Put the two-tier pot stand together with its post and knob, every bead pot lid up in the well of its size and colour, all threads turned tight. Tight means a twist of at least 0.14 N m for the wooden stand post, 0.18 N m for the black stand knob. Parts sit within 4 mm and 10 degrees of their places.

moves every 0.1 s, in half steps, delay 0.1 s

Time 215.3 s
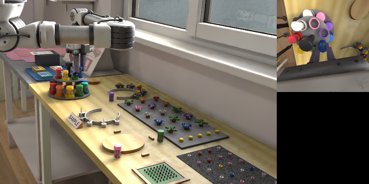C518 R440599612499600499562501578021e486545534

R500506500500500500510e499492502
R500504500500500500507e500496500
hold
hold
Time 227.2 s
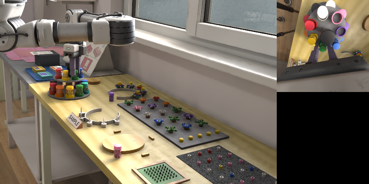C518 R437597602499600499534502594028e487539527

R510438488500528500508e495462481
R525442466500532500500e493460448
R539458442500532500500
R551482421500532500500
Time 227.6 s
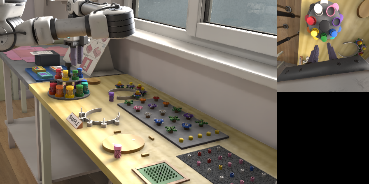C518 R442585595499600499554501584036e485532516

R556500412498532499500
R557510407498532499500e467512376
R555514406498532499500e457514375
R553516406500532500500e446514379
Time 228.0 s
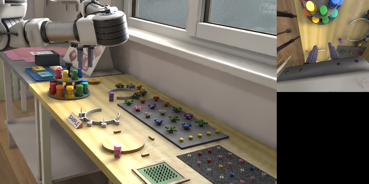C518 R454586576499600500572501569036e479535490

R551516405500532500500
R550514404498532499500
R546516401498532499500
R545516403498532499500
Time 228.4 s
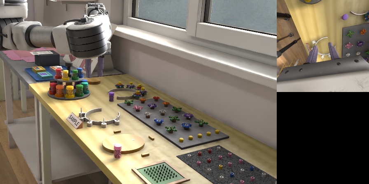C518 R464590555499600500586501550036e464540466

R544514402497532500500e416514416
R542514400497532500500e414510428
R541516399498532499500e411510435
R538516399500532500500e412516444
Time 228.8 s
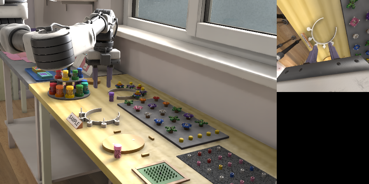C518 R474594532499600499597501526036e445543450

R536514398500532500500e416514455
R535514397498532499500e421512461
R535514397498532499500e426510468
R532514397498532499500e432506476
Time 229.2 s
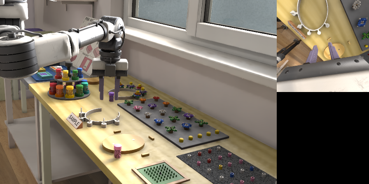C518 R481596513499600500600501505036e428547441

R527516396498532499500
R526514395498532499500
R526514395498532499500e446506487
R523518395499532502500e458500492
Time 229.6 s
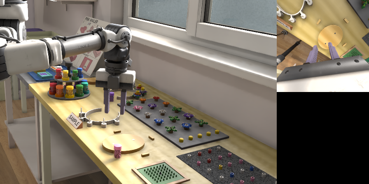C518 R486599490499600500598501481036e415549437

R519522400499532502500
R514526419498526499500
R509528441498520499500
R505530468498512499500
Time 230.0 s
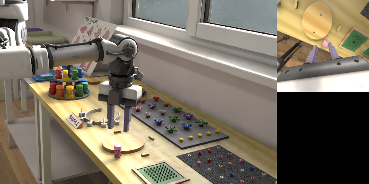C518 R490605473499600499593501463036e408551436

R503528490
R500522500
R500514500
R500506500
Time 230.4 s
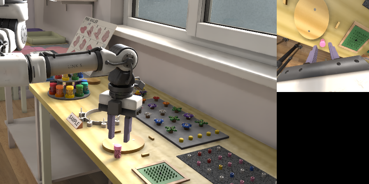C518 R490610471499600499592500461036e408554436

hold
hold
R500502500
hold
hold
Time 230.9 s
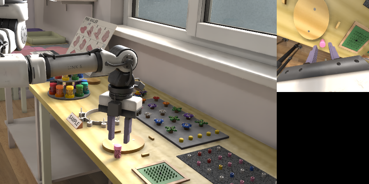C518 R490610471499600499592500461036e408554436

hold
R498508499
R497520497
R497530497
R498534499e499510502
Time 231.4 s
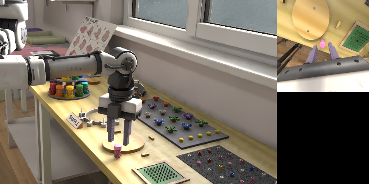C518 R489613471499600499592500461036e407556436

R500528500
R499518502
R500510500
hold
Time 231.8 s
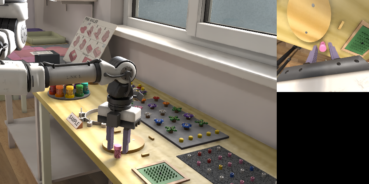C518 R489618471499600499592500461036e407557437

hold
R500500500502500501480
hold
hold
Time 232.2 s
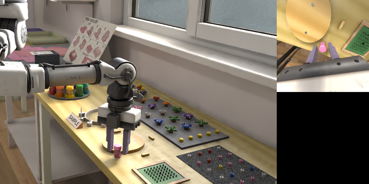C518 R489618471499600500592501461036e407558437

hold
hold
hold
hold
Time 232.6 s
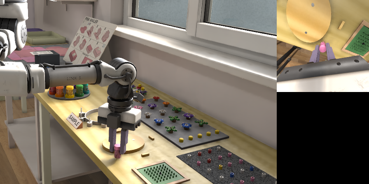C518 R489618471499600500592501461021e407558437

hold
R500484500
R500468503
R497446516
R495434535
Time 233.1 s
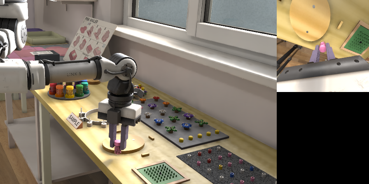C518 R489610473499600500592501461021e407555436

R490436564e523464500
R484448590
R479462606
R476472609
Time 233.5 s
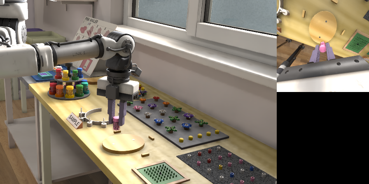C518 R485600492499600499592501461021e414549437

R473478609e558484514
R470478610e566478517
R469478611
R468478610
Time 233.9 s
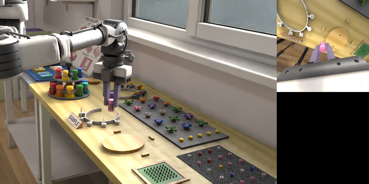C518 R480595513499600499592501461021e428546441

R466480609e582482535
R464476608e586474544
R462476608e591474556
R460478607e591472563
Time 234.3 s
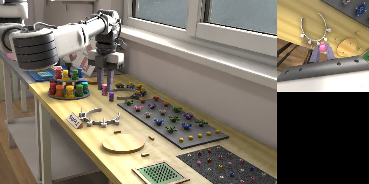C518 R472591536499600499592501461021e446541451

R459478605e590470576
R456476606e587464583
R454476604
R453476603
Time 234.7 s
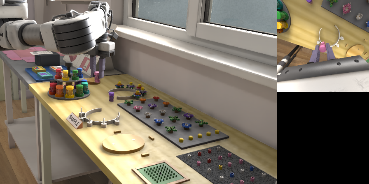C518 R463586558499600498592501461021e465533469

R451478602
R448478602e559462615
R447478601e547458620
R445476600e537462623
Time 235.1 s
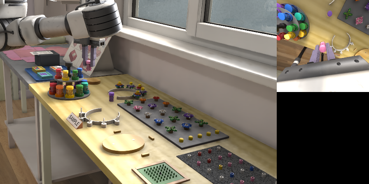C518 R451580582498600498592501461021e478525494

R444476598503500500500e526466624
R442476597e516468623
R439478595e506470623
R436480595e496472623
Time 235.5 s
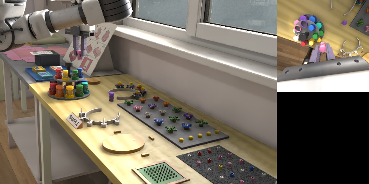C518 R438575602499600499592501461021e482518521

R436486595e490484623
R438500589e494520621
R451528571e498540598
R465556546e497538567
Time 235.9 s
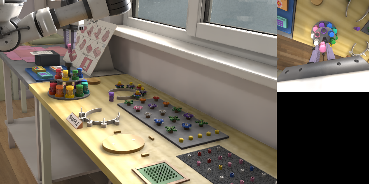C518 R426578619499600499592501461021e481520546

R482570522e501532534
R495570506e504532514
R498556499e505524504
R498536499
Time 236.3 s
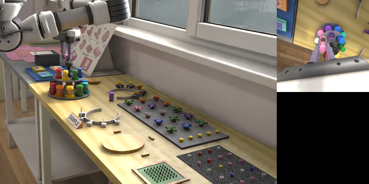C518 R425590621499600499592501461021e481526551

R500520500
R500512500
R501508498
hold
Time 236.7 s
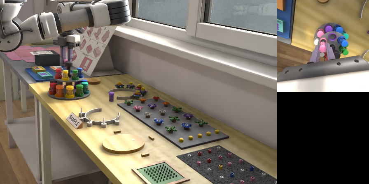C518 R425594621499600499592501461021e481527551

hold
R500500500
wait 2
R501506498
R503514500
R503518500
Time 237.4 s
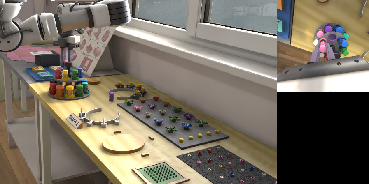C518 R425595621499600499592501461021e481528551

R500518500
R500516500
R500516500
R500512500
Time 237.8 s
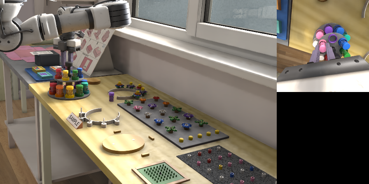C518 R425599621499600499592501461021e482530551

R500506500500500500510
R500502500500500500507
hold
hold
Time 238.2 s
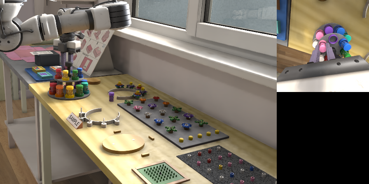C518 R425600621499600499592501461026e482531551

hold
hold
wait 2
R500488500
R500472500500498500500
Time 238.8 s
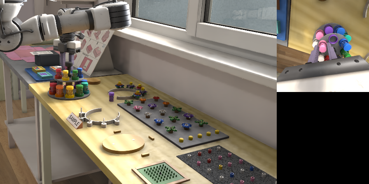C518 R425599621499600499592501461028e482531551

R500450500500494500500e495474496
R504436498500492500508e496466489
R516434493500492500500e500468474
R534446481500490500500
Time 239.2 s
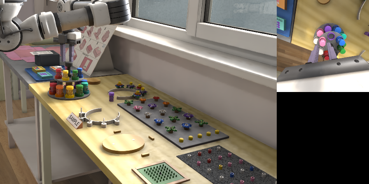C518 R427587620499600499594501465033e481525548

R556472466500490500500
R575500455500492500500
R584520450500492500500
R587530450500490500500e510522411
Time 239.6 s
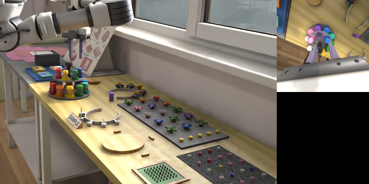C518 R441585611498600500596501472036e485527532

R586534448498490499500
R586536448498492499500
R586536448500492500500
R587538450500492500500
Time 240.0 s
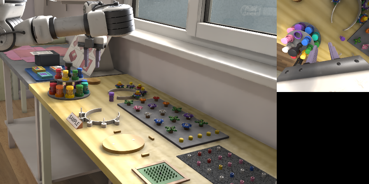C518 R461593599498600500598502479036e485533514

R584542450498490499500e491524431
R576546454498490499500e490522446
R556550466500492500500e492524455
R536550478
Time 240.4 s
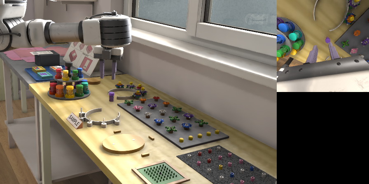C518 R475602591498600499599502485036e483539502

R517544488
R505532497
R500520500
R499512502
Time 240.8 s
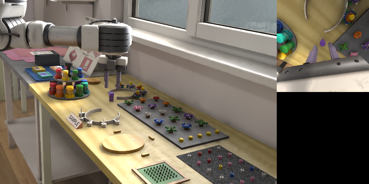C518 R477610590498600499599502485036e483543500

R499508502
R500504500500498500500
hold
R500500500
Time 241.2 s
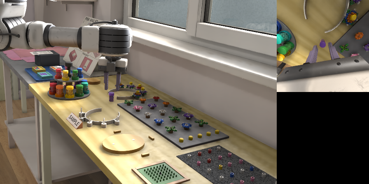C518 R477611590498600499599502486036e483543501

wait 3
R498508499
R498518499
R500528500
R500534500
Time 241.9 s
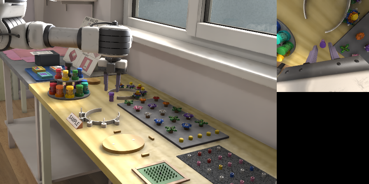C518 R477613590498600499599502486036e483545501

R500528500
R500518500500500497500
hold
hold
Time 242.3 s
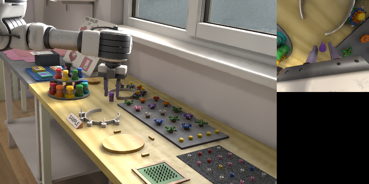C518 R476618590499600499599501486036e483548501

R500500500
R500500500500500500480
hold
hold
hold
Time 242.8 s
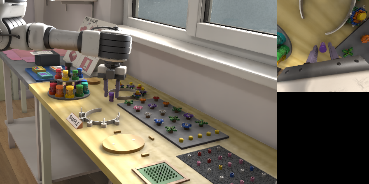C518 R476618590499600499599501486022e483548501

hold
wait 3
R500488500e501488498
R499474502
R493452505
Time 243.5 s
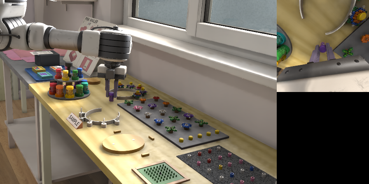C518 R477617590499600499599501486021e483546501

R487436510
R468430523e505464522
R449432538e509460540
R431438550e511466560
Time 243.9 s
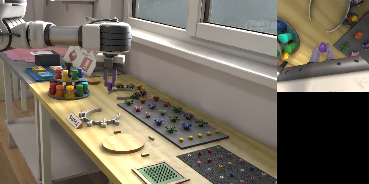C518 R472603593499600499599501486021e484538506

R426446553e510472567
R423452554e506470575
R422456555e503470579
R421456557502500501500e497470583
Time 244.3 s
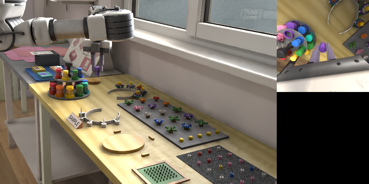C518 R456592604500600499599500486021e486532522

R423460556
R426472553
R434490547
R452514533
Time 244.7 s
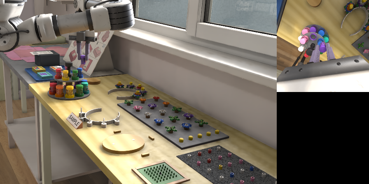C518 R440585616499600499599501486021e484528539

R471534520
R487540507e500512513
R496532502
R500520500
